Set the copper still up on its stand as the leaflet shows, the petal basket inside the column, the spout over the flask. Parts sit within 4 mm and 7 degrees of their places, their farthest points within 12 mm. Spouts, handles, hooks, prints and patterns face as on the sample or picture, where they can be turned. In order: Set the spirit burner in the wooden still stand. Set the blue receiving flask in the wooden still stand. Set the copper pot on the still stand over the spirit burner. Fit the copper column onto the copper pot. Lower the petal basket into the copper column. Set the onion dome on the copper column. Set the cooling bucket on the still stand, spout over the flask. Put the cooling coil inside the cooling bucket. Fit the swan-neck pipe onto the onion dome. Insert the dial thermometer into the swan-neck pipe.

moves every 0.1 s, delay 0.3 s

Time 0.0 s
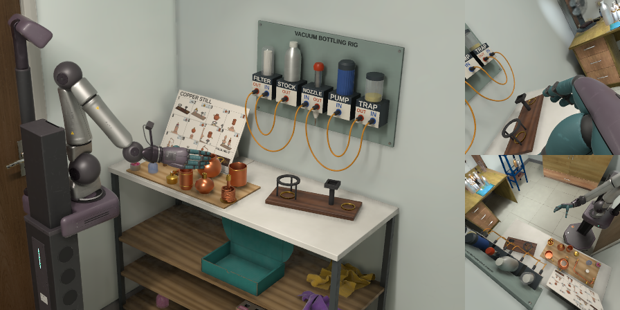C523 R470768863562532572578488438096t515488623i521606624m504606625r487607622l472604602e359693857

hold
Rm500498500
Ri498500500m500481499r500489501l500498501
Ri496500500m500456485r500458494l502476507
Ri495500500m502446462r502437467l506446496
Rm502461457r503452448l507440467
Ri498500500m502484471l504464455
Rl501491467
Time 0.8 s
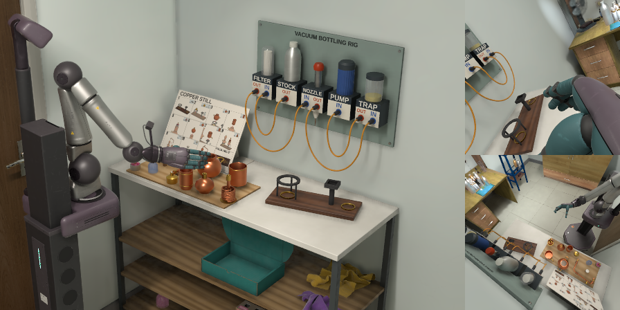C523 R470768863562532572578488438085t515488623i518605624m504570616r487574619l473587608e359693857

Rm500499494l500501486
Rt500501500i500499500m500500495r500500495l501501494
R500497501499498500500t500512501i500489501
R499493502498496501500t500515501i500487501
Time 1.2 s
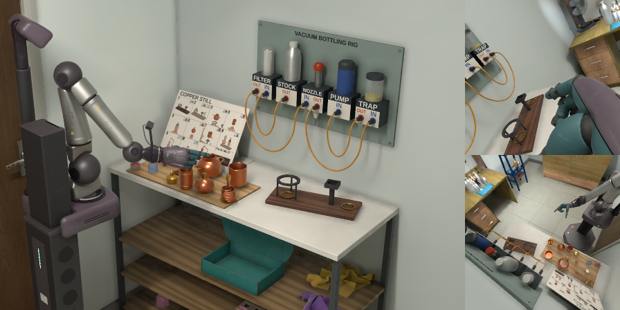C523 R470768863562532572578488438071t515488623i515605624m506543579r490540571l478538566e359693857

R499488503496492503500t500514501i500485501
R498487504494488504500t500513500i500486500
R499487504492484505500t500513500i500487500
R499487504490481506500t500513500i500488500
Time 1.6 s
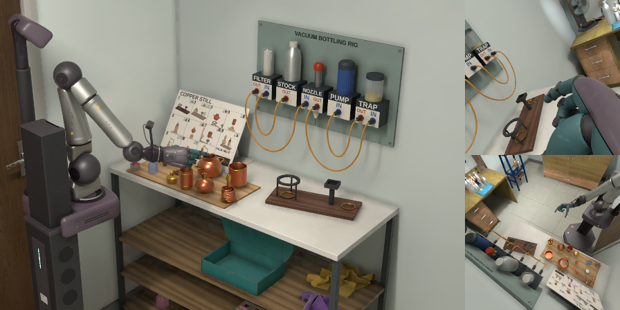C523 R470767863560533573580487441052t515501624i515593625m506543574r490540566l479539560e357694858

R500488504489480506500t500511500i500488500
R499488504488479506500t500509500i500493500
R499489504487479505500t500507500i500495500
R499489504487479504500t500503500i500497500
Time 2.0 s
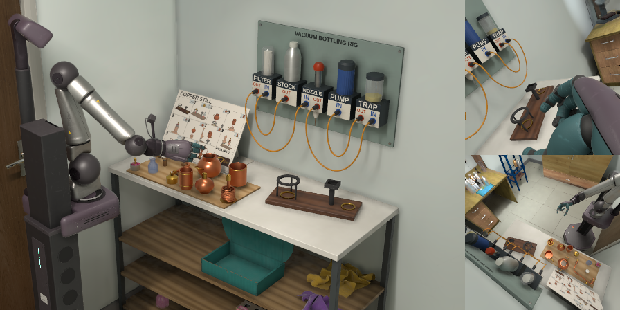C523 R469763865544543579590487458028t515516625i515576625m506543574r490540566l479539560e356694859

R499489505487479503500t500500499i500499500
R499489505487479502500t501509498i501489498m500500499r500501498l500500499
R499488506487479501500t500501500i500498500m500500501r500501500l499500500
R498488506487478501500t501510498i501491498m500500499r500500499l500500499
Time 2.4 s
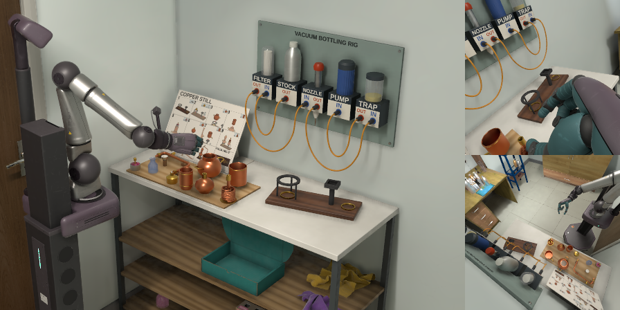C523 R468759867522556580598488482017t515524624i516569625m506543574r490540566l479539560e359694857

R498488507487478500500t499497501i499505501m500500501r500500501l500500501
R498488507487479499500
R498488507487479498500
R498488507488479497500
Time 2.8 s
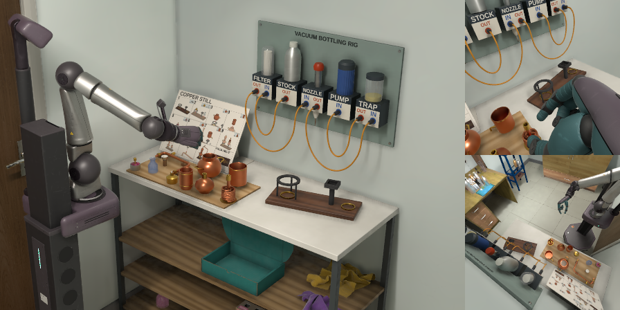C523 R467756868504567574599488505010t516529623i516564625m506543574r490541565l478539559e362693856

R498488507488479496500
R498488508488479496500
R497488508488479495500
R497488508489479494500
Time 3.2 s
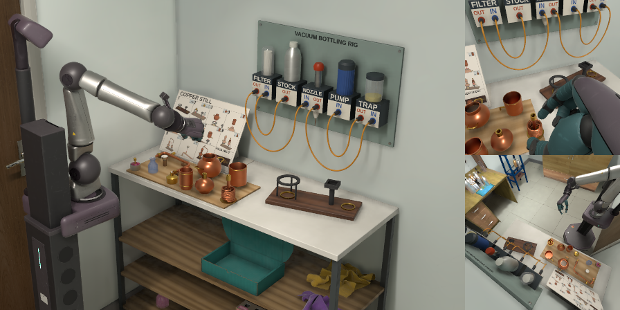C523 R465753871487578561594489533015t515526624i515568626m506543575r490540566l478539560e367693852

R497488508489478494500
R497489508489478493500
R496489508490479493500
R495489508491479492500
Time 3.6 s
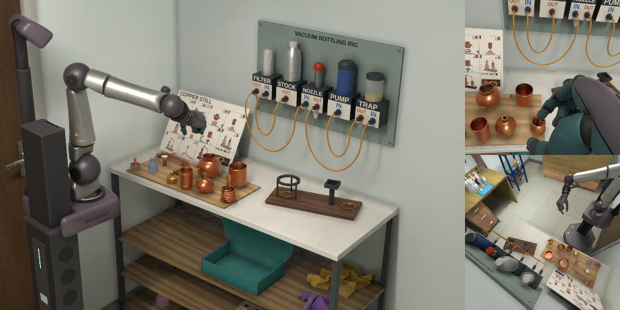C523 R464750873480586547584490553015t515525624i515568626m506543575r490540566l478539560e369693851

R495489508491479491500
R495489507491479490500
R495489507492479490500
R495489507493479490500
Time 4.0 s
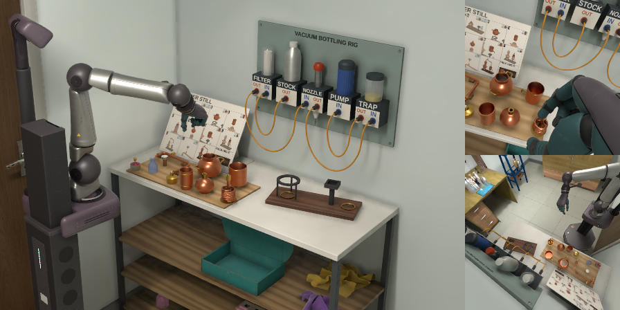C523 R463746875478593529565492575015t515525624i515568626m506543575r490540566l478539560e373693850

R495489508494479489500
R495489507494479489500
R495488507494479488500
R494489506495479488500
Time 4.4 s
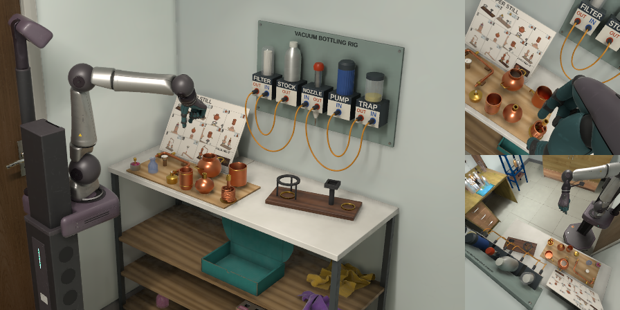C523 R462742877483597516544493590015t515525624i515568626m506543575r490540566l478539560e374693850

R494489507496479488500
R493489506497479488500
R494489506498479488500
R494490506498479487500
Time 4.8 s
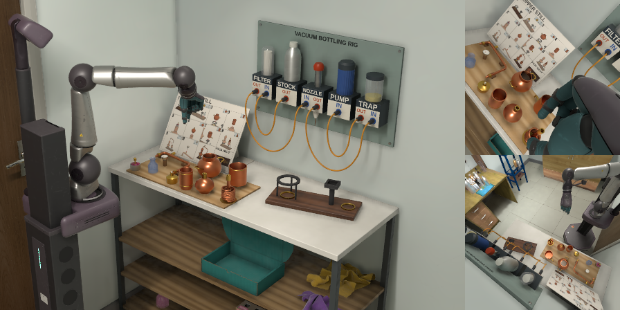C523 R461739879493599507523495597015t515525624i515568626m506543575r490540566l478539560e374693850

R494490506499479487500
R493490505500479487500
R494490505501479488500
R494490505501479488500
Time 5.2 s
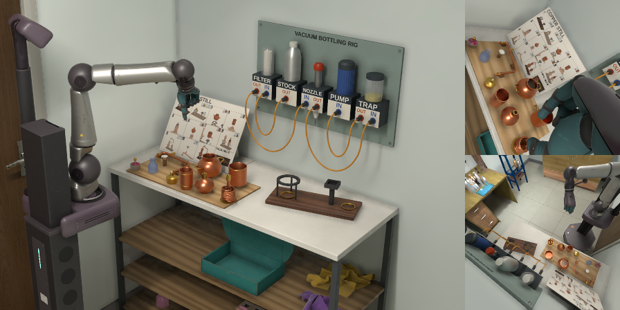C523 R459735881508600504496497600015t515525624i515568626m506543575r490540566l478539560e373693850

R494490505502479488500
R494489505503481489500
R494489505503484491500
R494489506502488493500
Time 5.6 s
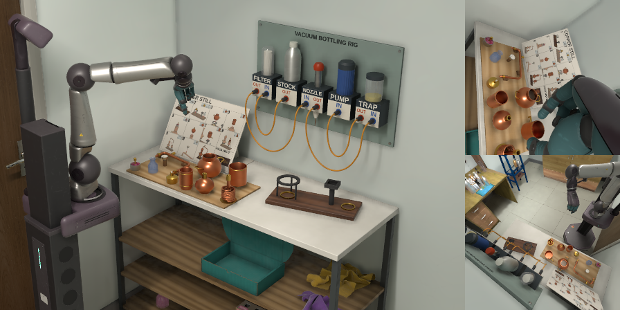C523 R458733883519598507474498597015t515525624i515568626m506543575r490540566l478539560e372693850

R495492505
hold
R498498501
R499499500
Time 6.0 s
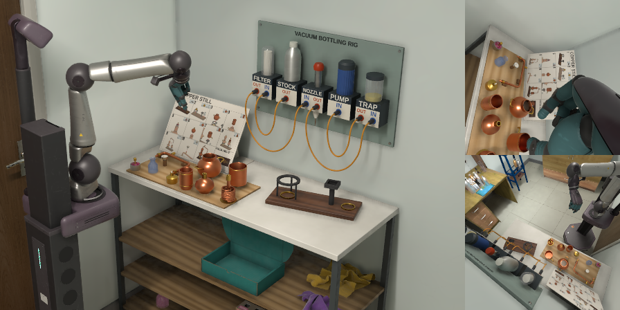C523 R456729886529595515455500589015t515525624i515568626m506543575r490540566l478539560e371693851

hold
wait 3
Re500497499
Re499494499
R500501499e499490500
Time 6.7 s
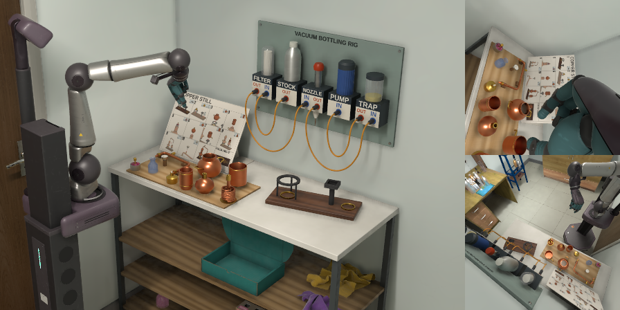C523 R456728886529594515454500589015t515525624i515568626m506543575r490540566l478539560e371693851

Re498488501
Re498485501
Re498483501
Re498481501
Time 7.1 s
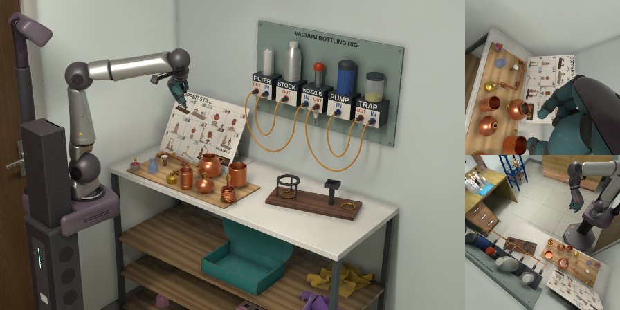C523 R456728886529594515454500589015t515525624i515568626m506543575r490540566l478539560e370690851

Re498479501
Re499477501
Re499475500
Re500474500
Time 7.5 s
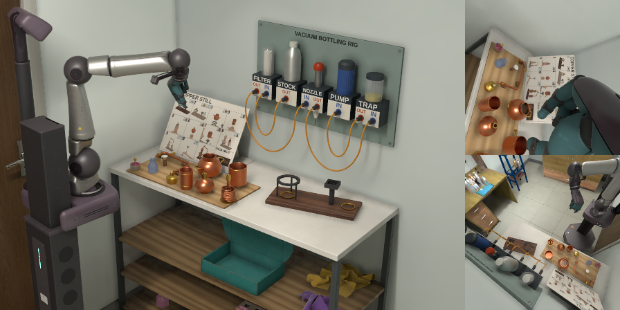C523 R456728886529594515454500589015t515525624i515568626m506543575r490540566l478539560e370684851

Re500473500
Re501473500
Re502473499
Re502473499
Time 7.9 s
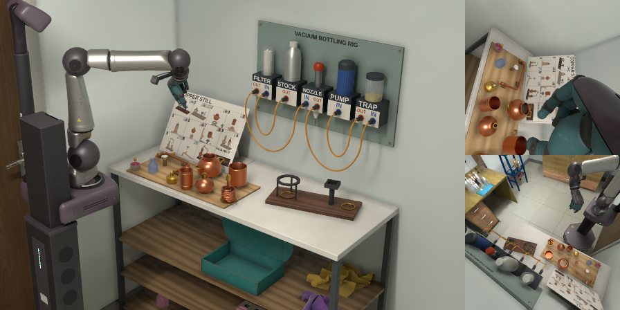C523 R456728886529594515454500589015t515525624i515568626m506543575r490540566l478539560e369678851

Re503473499
Re504473499
Re505473498
Re505473498
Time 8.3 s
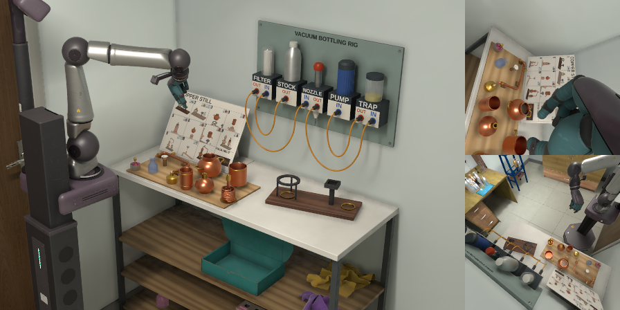C523 R456728886529594515454500589015t515525624i515568626m506543575r490540566l478539560e370667851

Re506473498
Re507473498
Re507473497
Re508473497
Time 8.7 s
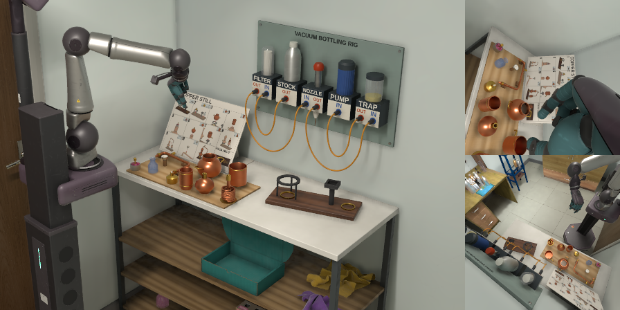C523 R456728886529594515454500589015t515525624i515568626m506543575r490540566l478539560e371660850

R499499499e508476497
Re507480497
Re506484498
Re505487498
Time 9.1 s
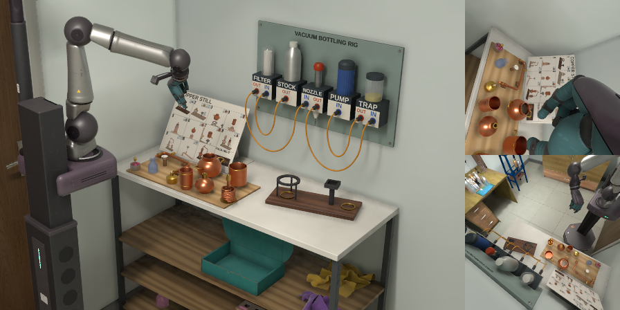C523 R456728886529594515454500589015t515525624i515568626m506543575r490540566l478539560e374651850

hold
Re503493499
hold
hold
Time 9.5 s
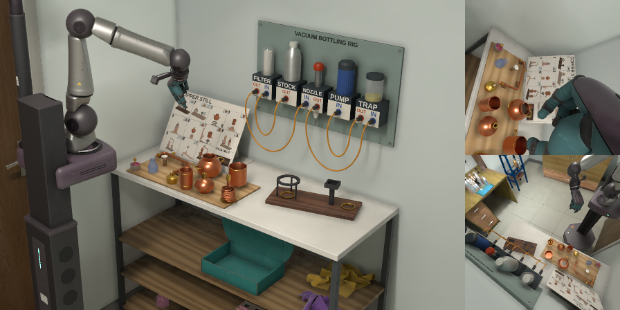C523 R456728886529594515454500589015t515525624i515568626m506543575r490540566l478539560e376645849

hold
hold
hold
B504495501
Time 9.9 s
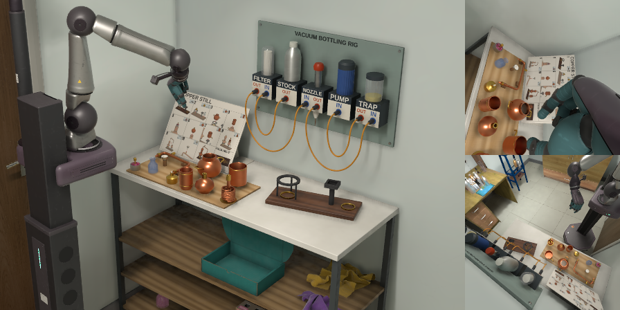C523 R456728886529594515454500589015t515525624i515568626m506543575r490540566l478539560e376643848

B510486504
R502500499500499500500 B517475507
B523465509
R504500499 B529458510
B533453512
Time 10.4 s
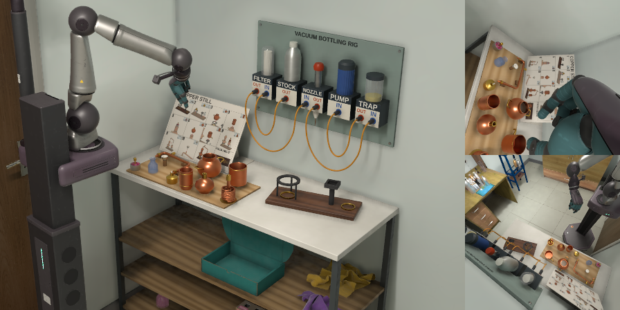C523 R459728887529594515453500588015t515525624i515568626m506543575r490540566l478539560e379643848

B535450513
B536448514
B535449513
B533451513
